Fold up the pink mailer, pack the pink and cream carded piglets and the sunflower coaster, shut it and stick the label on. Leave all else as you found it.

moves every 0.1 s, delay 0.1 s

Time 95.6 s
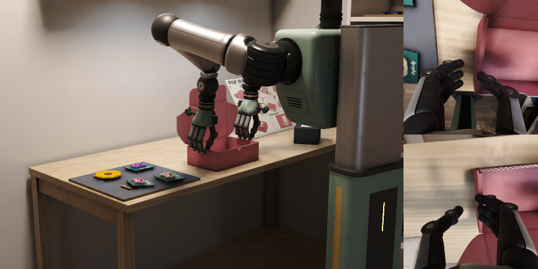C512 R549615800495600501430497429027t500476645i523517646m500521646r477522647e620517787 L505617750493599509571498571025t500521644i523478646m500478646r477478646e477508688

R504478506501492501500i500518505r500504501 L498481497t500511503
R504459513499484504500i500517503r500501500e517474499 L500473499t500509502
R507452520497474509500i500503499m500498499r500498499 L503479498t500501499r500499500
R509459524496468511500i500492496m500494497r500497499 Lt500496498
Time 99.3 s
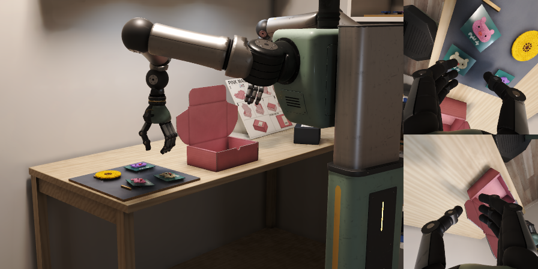C512 R553583822476594475512477403030t500475645i523523647m500523646r477523647e625502785 L463608715497600498406498533049t500534645i523467646m500467646r477467647e460510647

L480505473499463503500e497509482
L480506474499463503500e498508485
L481505476499466503500e499506488
L489503485500479502500
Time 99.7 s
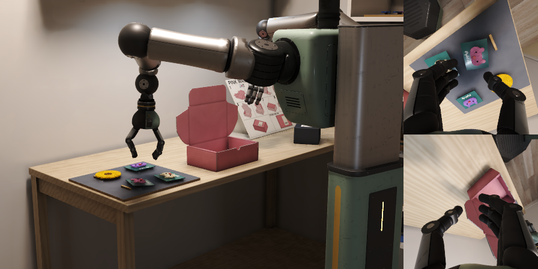C512 R553583821476594475512478403030t500475645i523523647m500523646r477523647e625502785 L453611702494600493404493472049t500534645i523467646m500467646r477467647e459515637

L497500494
L501499499500499501500
hold
hold
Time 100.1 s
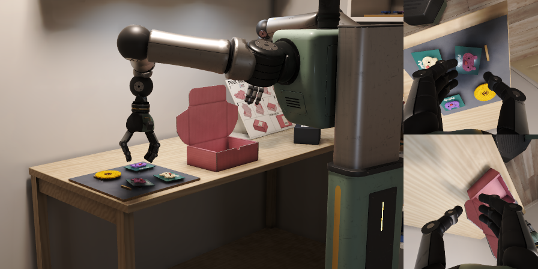C512 R553583821476594475512478403030t500475645i523523647m500523646r477523647e625502785 L451612699494600493409491460049t500534645i523467646m500467646r477467647e459515635

hold
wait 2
L502498500
hold
L502498500
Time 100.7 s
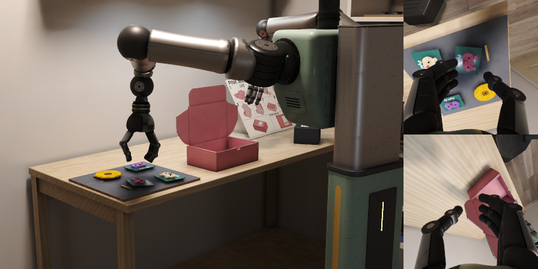C512 R553583821476594475512478403030t500475645i523523647m500523646r477523647e625502785 L451612699494600493409491461049t500534645i523467646m500467646r477467647e459515635

hold
hold
hold
L500514499
L500528500501500500500
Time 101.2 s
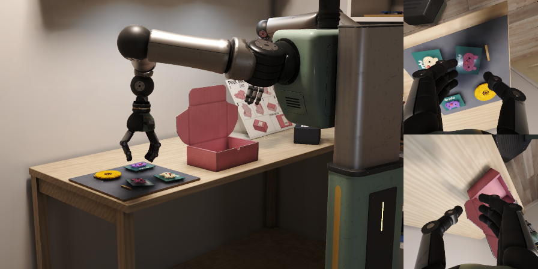C512 R553583822476594475512478403030t500475645i523523647m500523646r477523647e625502785 L451612700493600493409491461049t500534645i523467646m500467646r477467647e459515635

L500535500
L500532500502500501500
L501524499
L501512499
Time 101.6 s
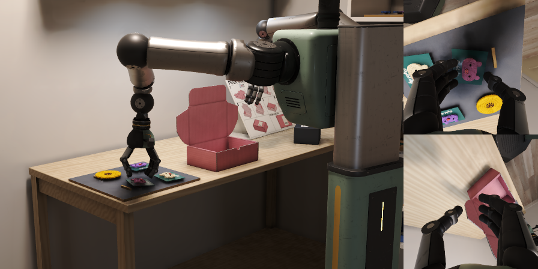C512 R553583822476594475512477403030t500475645i523523647m500523646r477523647e625502785 L451628699493600494409491460049t500534645i523467646m500467646r477467647e458522638

L501506500
L501505500
L501503500
hold
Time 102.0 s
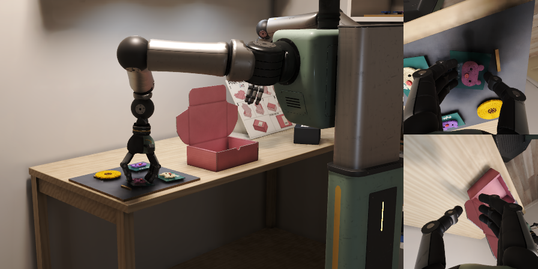C512 R553583822476594475512478403030t500475645i523523647m500523646r477523647e625502785 L451630699493600495409491460049t500534645i523467646m500467646r477467647e458523638

hold
Lt500497500i500503500m500503500r500503500
Lt500493500i500506500m500507500r500507500
Lt500490500i500510500m500510500r500510500
Lt500488500i500511500m500511500r500512500
Lt500501500i500511500m500505500r500505500
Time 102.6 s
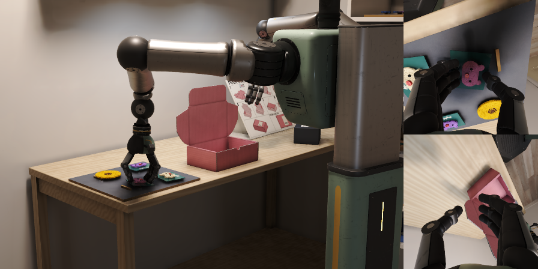C512 R553583822476594475512477403030t500475645i523523647m500523646r477523647e625502785 L451630700493600495409491460038t500530645i523473646m500474647r477475647e458523638

Li500504501m500499500r500500499
Lt500501499i500504500r500499499
L501500499t500492498i500500499m500503499r500503499
Lt500485496i500504498m500508498r500508498
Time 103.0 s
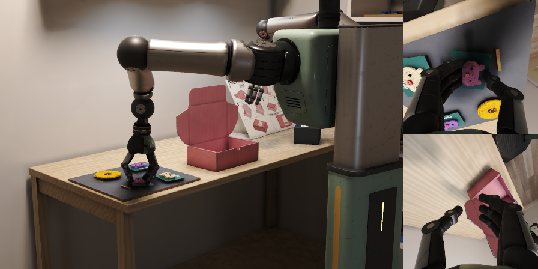C512 R553583822476594475512477403030t500475645i523523647m500523646r477523647e625502785 L451630700493600495409491460039t500532645i523479647m500475647r477476646e458523638

L501499499t500478494i500508498m500511498r500511498
L501497499t500477493i500509498m500511497r500511497
L501494499
L501490499m500511497
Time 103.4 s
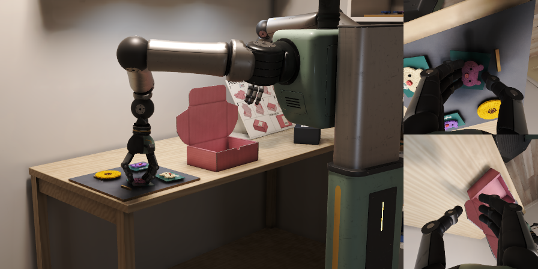C512 R553583822476594475512477403030t500475645i523523647m500523646r477523647e625502785 L451630699493600495409492460036t500530645i523479646m500476647r477478646e458523638

L502485500t500479493e501491502
L502479500501500498500
L501473500502500496500
L500472498503500495500
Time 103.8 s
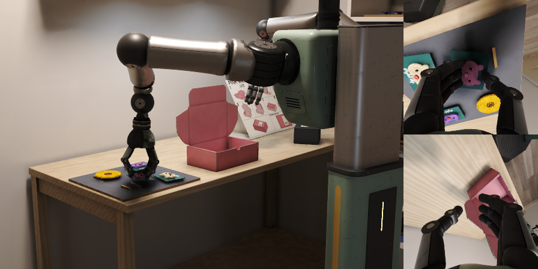C512 R553583822476594475512477403030t500475645i523523647m500523646r477523647e625502785 L451622700495600496408494460036t500530645i523479646m500476647r477478646e459519635

L500473499503501496500
L501483499
L501494500500500499500
hold
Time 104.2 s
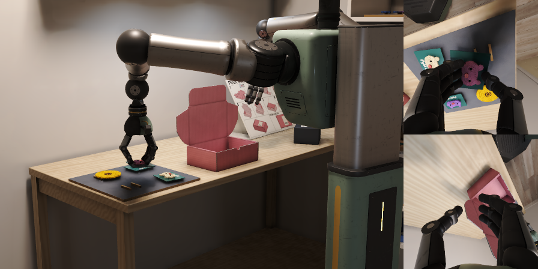C512 R553583821476594475512478403030t500475645i523523647m500523646r477523647e625502785 L451614699499600499408499461036t500530645i523479646m500476647r477478646e459518631

hold
L517492519500507500500
L533485538500514501500
L541484546500517501500e504484550
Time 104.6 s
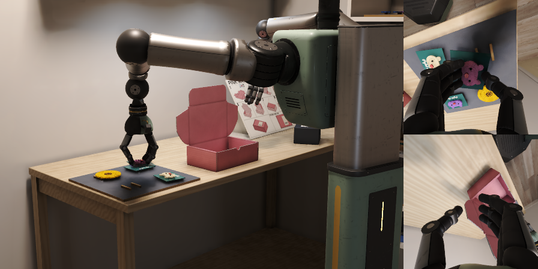C512 R553583821476594475512478403030t500475645i523523647m500523646r477523647e625502785 L453613702500600499407500464036t500530645i523479646m500476647r477478646e459517634

L542486546500518500500e507484550
L543488545500518500500e510487551
L544492543500517500500e513491551
L544495543501517500500e516494551
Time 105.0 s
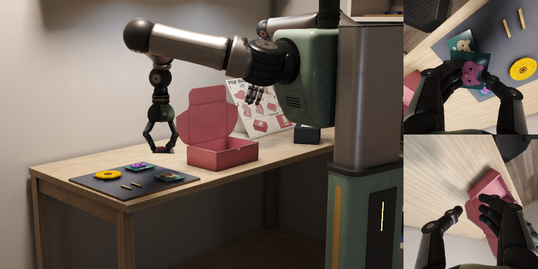C512 R553583822476594475512477403030t500475645i523523647m500523646r477523647e625502785 L471607723499600499401499490036t500530645i523479646m500476647r477478646e462510655

L545497543500518500500e519496552
L545499542500518500500e523497551
L545500542500517500500e527499550
L544500542501517500500e530500548
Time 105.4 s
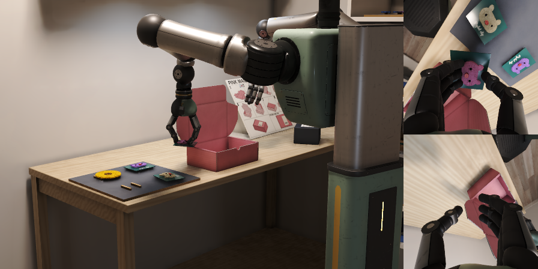C512 R553583822476594475512478403030t500475645i523523647m500523646r477523647e625502785 L490606742499600499401499517036t500530645i523479646m500476647r477478646e470508676

L544500542501517500500e534501547
L544500543501518500500e539502547
L543500543500517500500e543503544
L544500544500517500500e548504542
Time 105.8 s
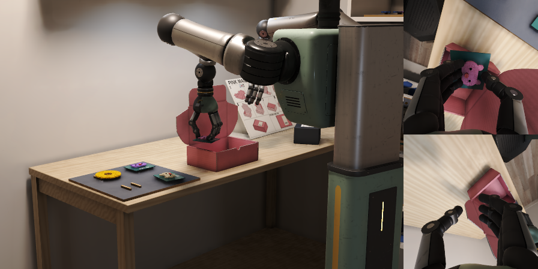C512 R553583822476594475512478403030t500475645i523523647m500523646r477523647e625502785 L509607761499600499409500541036t500530645i523479646m500476647r477478646e484507697

L543502544501517500500e551508539
L540508541501517500500e553512535
L536517536501515500500
L523535522501509500500
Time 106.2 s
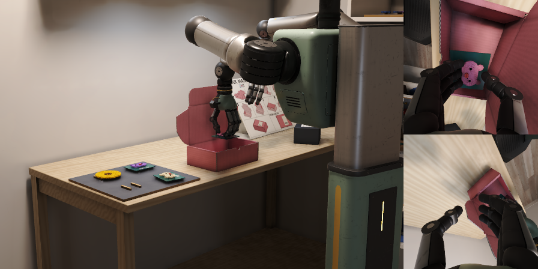C512 R553583822476594475512477403030t500475645i523523647m500523646r477523647e625502785 L527609781500600499422501563036t500530645i523479646m500476647r477478646e506510714

L509550508501504500500
L499543499
L498527498
L499516498
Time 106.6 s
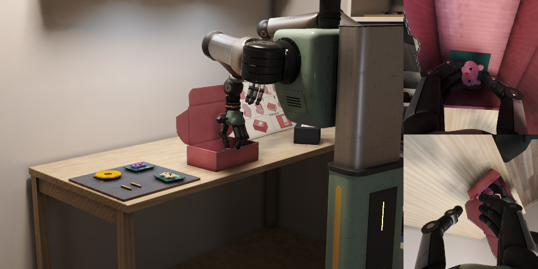C512 R553583822476594475512477403030t500475645i523523647m500523646r477523647e625502785 L534626787500600499429501570036t500530645i523479646m500476647r477478646e516523720

L500512498
L500508498
L500505498
hold
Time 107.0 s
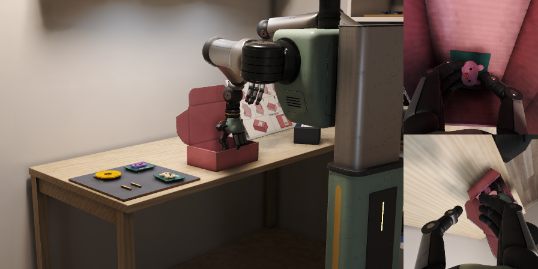C512 R553583822476594475512477403030t500475645i523523647m500523646r477523647e625502785 L534632787500600499428500570036t500530645i523479646m500476647r477478646e517527721

hold
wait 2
Lt500489497i500505498m500506498r500505499
Lt500499500i500501500m500501500r500501500
Lt500501500i500499500m500499500r500499500
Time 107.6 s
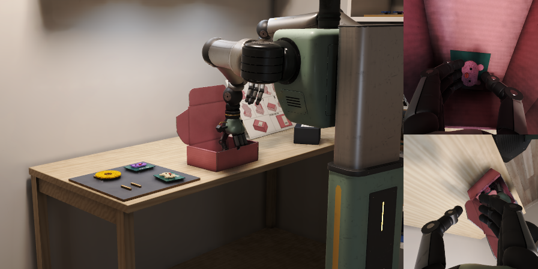C512 R553583822476594475512477403030t500475645i523523647m500523646r477523647e625502785 L534633787500600499428500570037t500530645i523479646m500476647r477478646e516527721

hold
Lt500501500i500498500m500498500r500498500
Lt500502500i500496500m500497500r500496500
Lt500506500i500490500m500493500r500491500
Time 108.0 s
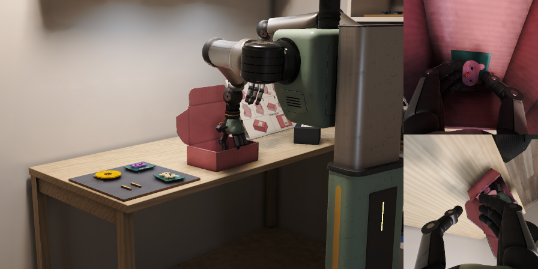C512 R553583822476594475512477403030t500475645i523523647m500523646r477523647e625502785 L533633787500600499428500570039t500531645i523477646m500474647r477476646e516527721

Lt500505500i500490500m500493500r500491500
Lt500503500
Lt500501500
hold
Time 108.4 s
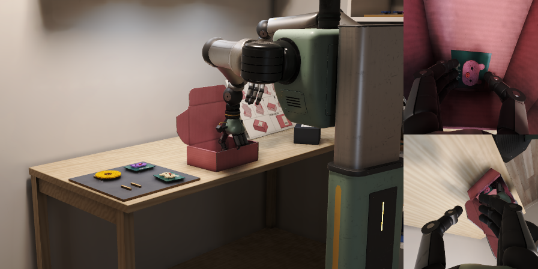C512 R553583822476594475512477403030t500475645i523523647m500523646r477523647e625502785 L533633787500600499428500570050t500535645i523468646m500468647r477468646e516527721

Lt500499500
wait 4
L498499498
hold
hold
hold
L500495498
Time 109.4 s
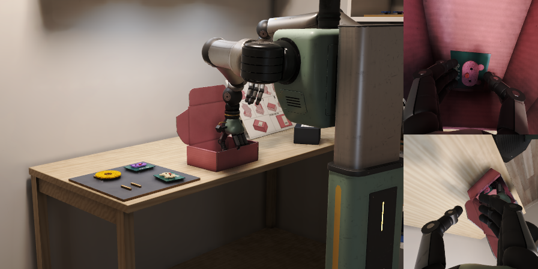C512 R553583822476594475512477403030t500475645i523523647m500523646r477523647e625502785 L533633787500600499428500570049t500535645i523467646m500467647r477467646e516527721

L500490498
L499481498
L499472498
L500464497
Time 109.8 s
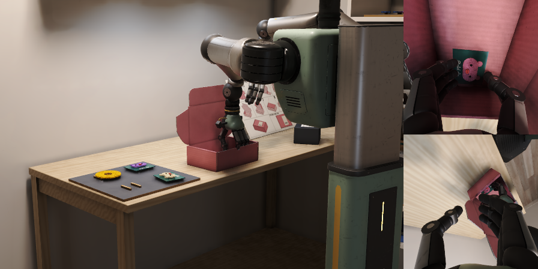C512 R553583822476594475512477403030t500475645i523523647m500523646r477523647e625502785 L533626787499600500428500570049t500535645i523467646m500467647r477467646e515522720

L499458495500499500500
L487462484500492500500
L474469472500484500500e465477479
L462482461500478499500
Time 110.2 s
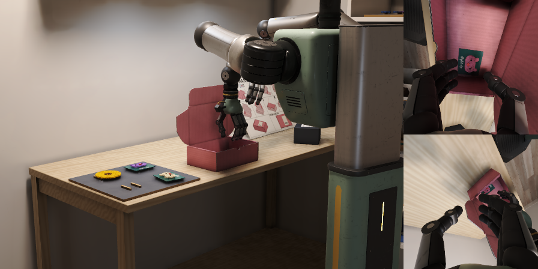C512 R554583822476594475512477403030t500475645i523523647m500523646r477523647e625502785 L529611783499600500423499564049t500535645i523467646m500467647r477467646e509514717

L457492454500475499500
L455497452499473499500
L455496452499473500500e457498460
L455497452499473500500e463491457
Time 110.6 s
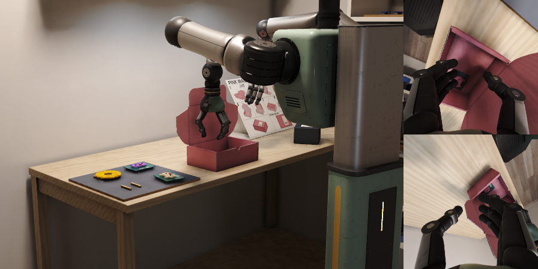C512 R553583822476594475512477403030t500475645i523523647m500523646r477523647e625502785 L508607761499600500403500525049t500535645i523467646m500467647r477467646e483509696

L456496452500473500500e467491455
L456497452500473500500e469499453
L455498453499473499500e472504452
L457500452499473499500e475506450
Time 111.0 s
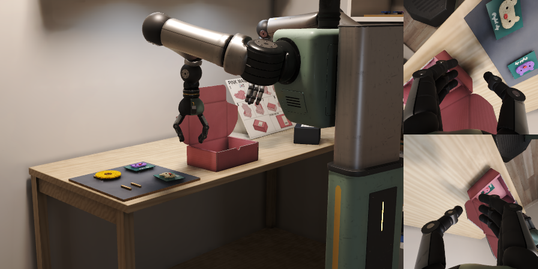C512 R553583822476594475512477403030t500475645i523523647m500523646r477523647e625502785 L489606741500600500401500485049t500535645i523467646m500467647r477467646e469508674

L460503450500473499500e478509448
L469511447501473499500e481513445
L479517447501475498500
L490512466500484499500
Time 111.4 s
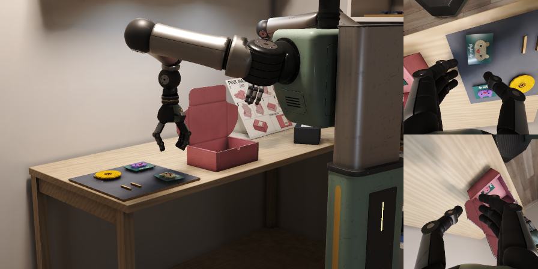C512 R553583822476594475512477403030t500475645i523523647m500523646r477523647e625502785 L476610721501600501413501451049t500535645i523467646m500467647r477467646e462511655

L498504488
hold
hold
hold
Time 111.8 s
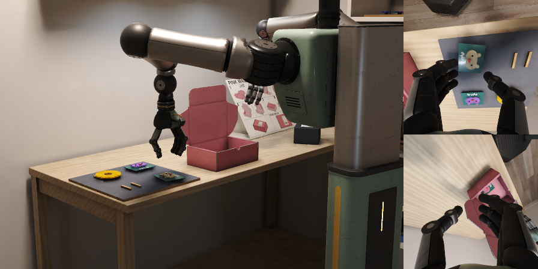C512 R553583822476594475512477403030t500475645i523523647m500523646r477523647e625502785 L474612715501600501418502443049t500535645i523467646m500467647r477467646e460514646

hold
hold
hold
hold
L502499501
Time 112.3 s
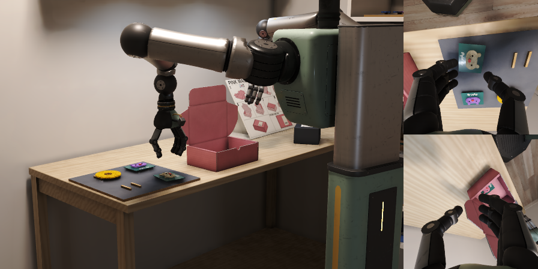C512 R553583822476594475512478403030t500475645i523523647m500523646r477523647e625502785 L474612715501600501418502443049t500535645i523467646m500467647r477467646e460514647

hold
hold
hold
L500513497
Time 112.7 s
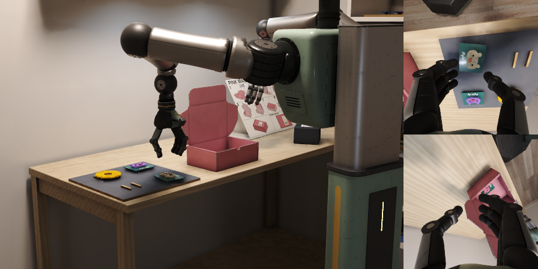C512 R553583822476594475512477403030t500475645i523523647m500523646r477523647e625502785 L474612716501600501418502443049t500535645i523467646m500467647r477467646e460514647

L500528496
L500535496
L501532498501500500500
L501522498
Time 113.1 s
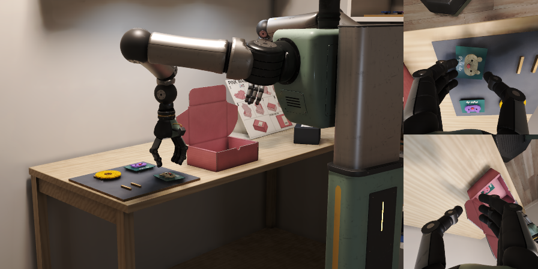C512 R553583822476594475512478403030t500475645i523523647m500523646r477523647e625502785 L474622715502600501418502443049t500535645i523467646m500467647r477467646e459519648

L501513498
L501507499
L501505500
L501503500
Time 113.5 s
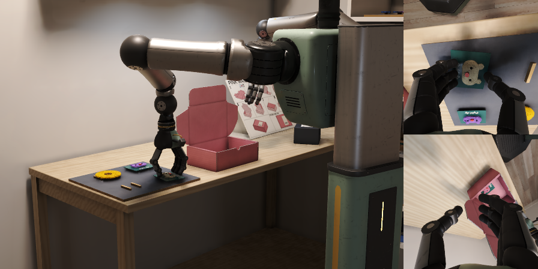C512 R553583822476594475512478403030t500475645i523523647m500523646r477523647e625502785 L474629714502600501418502443049t500535645i523467646m500467647r477467646e459522649

hold
hold
L501500499t500496500i500503500m500503500r500503500
Lt500493500i500506500m500507500r500506500
Lt500489500i500510500m500510500r500509500
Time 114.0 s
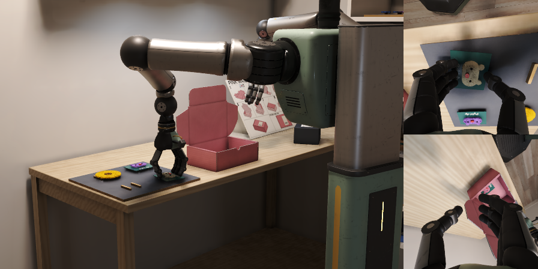C512 R553583822476594475512477403030t500475645i523523647m500523646r477523647e625502785 L474630714502600501418502443048t500534645i523468646m500468647r477468646e459523649

Lt500488500i500511500m500512500r500511500
Lt500498499i500499500m500499500r500500501
R501499499 Lt500493498i500499500m500502499r500500499
L501500499t500485495i500503499m500505498r500503499
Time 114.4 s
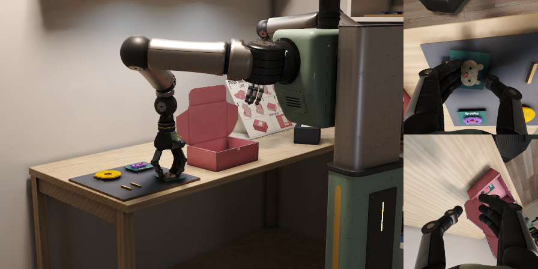C512 R553583821476594475512478403030t500475645i523523647m500523646r477523647e625502785 L474630714501600501418502443038t500530646i523475646m500474647r477475647e459523649

Lt500480493i500507498m500509498r500507498
hold
Lt500480493i500509498m500512497r500510498
L501497500e500496502
L501494500e501495504
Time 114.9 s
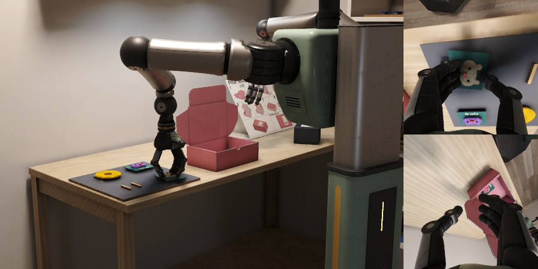C512 R553583822476594475512477403030t500475645i523523647m500523646r477523647e625502785 L474630714502600501418502443037t500527645i523476646m500473646r477474646e459523649

L501489500i500508498
L501485499
L501479499
L501475499499500501500
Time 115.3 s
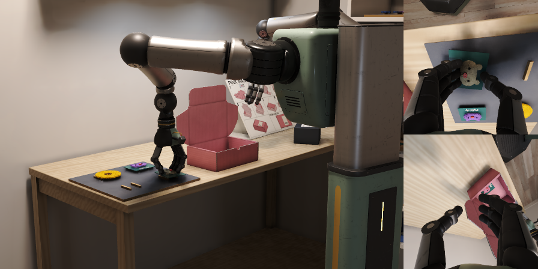C512 R553583822476594475512477403030t500475645i523523647m500523646r477523647e625502785 L474625714502600501418502443036t500527645i523476646m500473646r477475646e459519648

L501472500498500502500
L502474500
L502483500
hold
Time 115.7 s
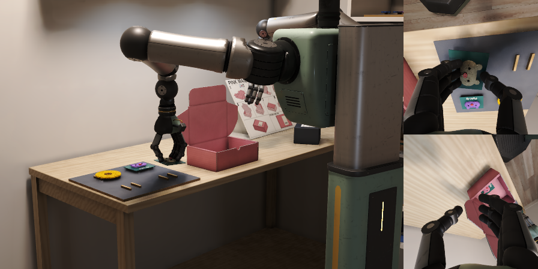C512 R553583822476594475512477403030t500475645i523523647m500523646r477523647e625501785 L474614714500600500418500443036t500527645i523476646m500473646r477475646e460515647

hold
hold
hold
L504488519499513500500e505489522
L509478538500526501500e511482541
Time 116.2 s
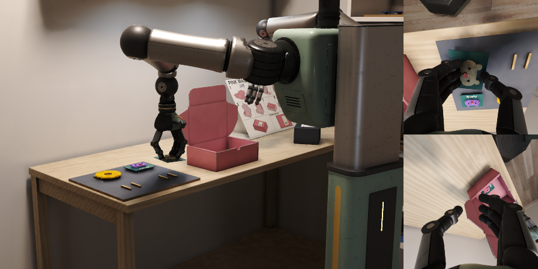C512 R553583822476594475512477403030t500475645i523523647m500523646r477523647e625502785 L474614714500600500418500443036t500527645i523476646m500473646r477475646e460515647

L519479547500532501500e515482549
L528488544500532500500e517488548
L534494541500531500500
L537497539500530501500
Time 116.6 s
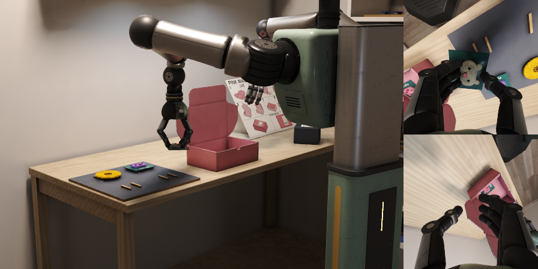C512 R553583822476594475512477403030t500475645i523523647m500523646r477523647e625502785 L481607732500600499401500483036t500527645i523476646m500473646r477475646e465508665

L540499540501531500500
L539500540501531500500
L539501540500531500500e533496546
L538503540500530500500
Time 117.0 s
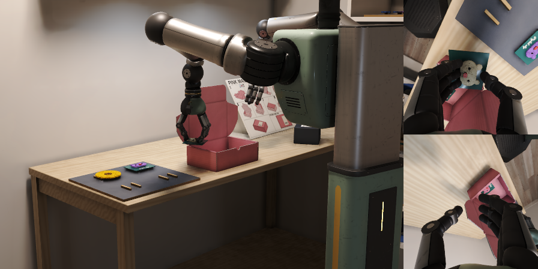C512 R553583822476594475512478403030t500475645i523523647m500523646r477523647e625502785 L497607750500600499404500529036t500527645i523476646m500473646r477475646e475506685

L535510538501529500500
L531521533501525500500
L518537519501515500500
L506548507501506500500
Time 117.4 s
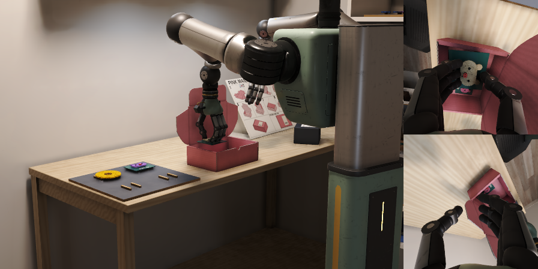C512 R553583822476594475512477403030t500475645i523523647m500523646r477523647e625501785 L514614768500600499427501568036t500527645i523476646m500473646r477475646e492511705

L500540500
L499526498
L499516498
L500512498
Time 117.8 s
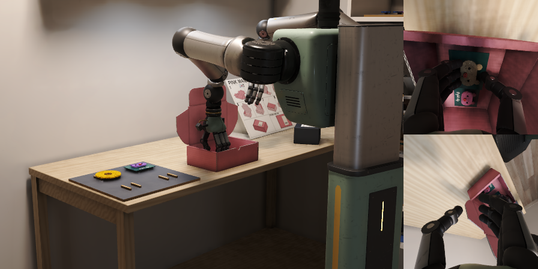C512 R553583822476594475512477403030t500475645i523523647m500523646r477523647e625501785 L514629769500600499429500570036t500527645i523476646m500473646r477475646e493520708

L500508498
L499505499
hold
hold
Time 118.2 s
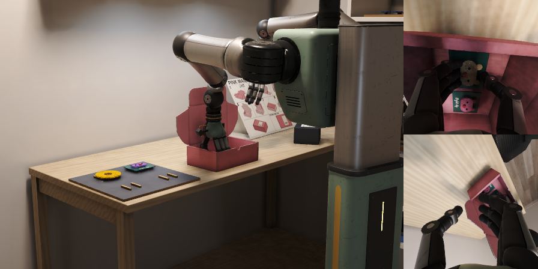C512 R553583822476594475512477403030t500475645i523523647m500523646r477523647e625501785 L514633769500600500428500570036t500527645i523476646m500473646r477475646e493522708

hold
hold
hold
L500499498
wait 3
Lt500490497i500504499m500506499r500505499
Lt500501500i500501500m500501500r500501500
Li500499500m500499500r500499500
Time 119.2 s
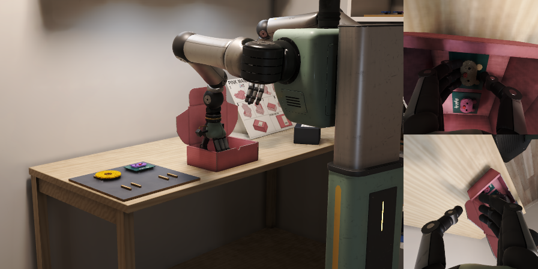C512 R553583822476594475512477403030t500475645i523523647m500523646r477523647e625501785 L514633769500600500428500570037t500527645i523476646m500473646r477475646e492522708

hold
Lt500501500i500498500m500498500r500498500
Li500498500m500498500r500498500
Lt500505500i500494500m500495500r500495500
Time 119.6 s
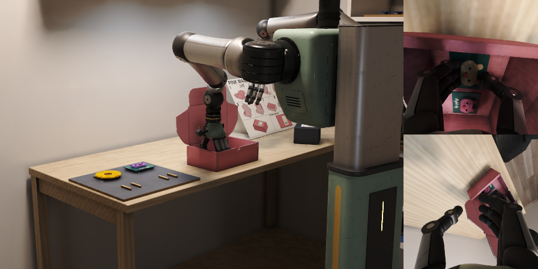C512 R553583822476594475512477403030t500475645i523523647m500523646r477523647e625501785 L514633769500600500428500570039t500529645i523475646m500472647r477474646e492522708

Lt500506500i500493500m500495500r500494500
Li500494500
Lr500497500
Li500498500
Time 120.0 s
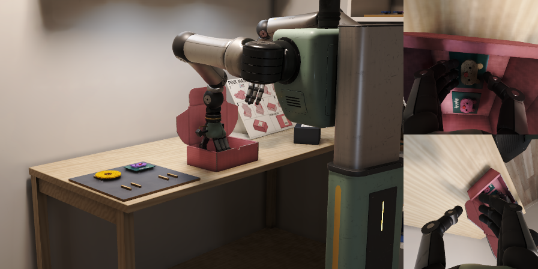C512 R553583822476594475512477403030t500475645i523523647m500523646r477523647e625501785 L514633769500600500428500570050t500534645i523468646m500467646r477468646e492522708

hold
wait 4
L500495498t500504500i500496500m500496500r500496500e502496501
L500490498t500507500i500493500m500493500r500492500e503492501
L500481499t500510500i500490500m500490500r500490500
